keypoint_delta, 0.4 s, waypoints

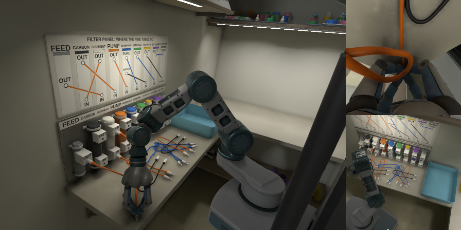R -76 600 516, 6 91 -41, 80 -29 -52, 4, tips 0 -15 154, 14 0 154, 0 8 152, -8 0 152. Base. Camera 1472, 3 40 92, 100 -8 0

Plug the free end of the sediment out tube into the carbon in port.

R500495500505499499498502503t500530478i457500459m500462463r537500464 B500500500
